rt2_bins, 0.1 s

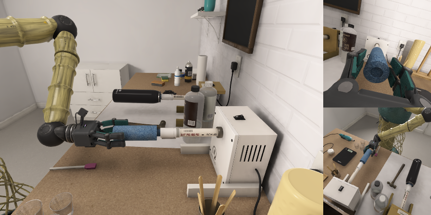R 566 -529 175, 77 -63 1, -63 -77 -3, 66. Camera 347 -1000 504, 58 70 -43, 77 -64 -1

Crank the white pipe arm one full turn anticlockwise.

0 121 133 128 128 128 128 27
